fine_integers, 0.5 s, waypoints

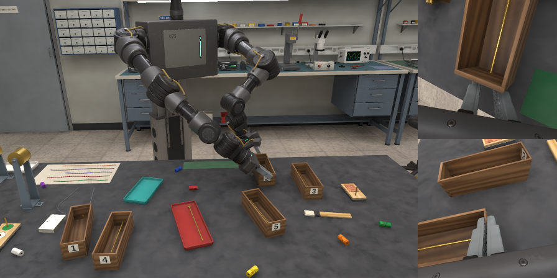R 691 58 49, 37 69 -62, 88 -48 0, 3. L 509 148 22, 35 34 -87, -42 -78 -47, 21. Base. Camera 1514 -667 635, -81 46 -37, 50 87 -2
69132,5789,4898,-21405,-12766,-10324,253,50912,14821,2242,-25865,7063,-3476,2053,0,0,0

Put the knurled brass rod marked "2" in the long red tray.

69106,5890,4866,-21457,-12737,-10237,0,50937,15267,2042,-28891,7478,-2603,0,0,0,0
